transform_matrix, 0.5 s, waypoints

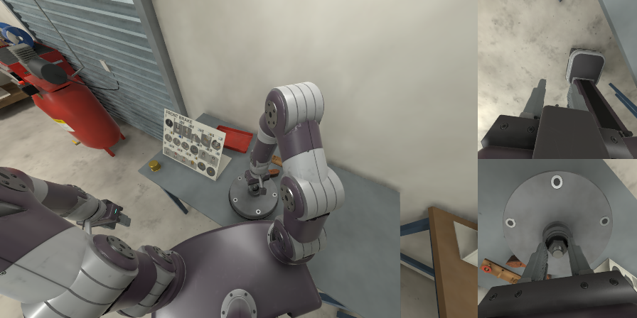R 321 -175 164, 1 0 -100, -6 100 0, 36. L 265 362 235, 1 0 -100, -6 -100 0, 40. Base. Camera 13 -17 838, 57 -15 -81, -25 -97 0
right matrix: -0.998 -0.056 0.005 0.321 -0.056 0.998 0.002 -0.175 -0.005 0.002 -1.000 0.164; gripper: 0.036
left matrix: 0.998 -0.058 0.007 0.265 -0.058 -0.998 0.000 0.362 0.007 0.000 -1.000 0.235; gripper: 0.040
base: 0.000 0.000 0.000

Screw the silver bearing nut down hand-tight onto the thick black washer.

right matrix: -0.343 -0.939 0.002 0.321 -0.939 0.343 0.000 -0.175 -0.001 -0.001 -1.000 0.163
left matrix: 0.998 -0.058 0.007 0.266 -0.058 -0.998 0.001 0.362 0.006 -0.001 -1.000 0.235
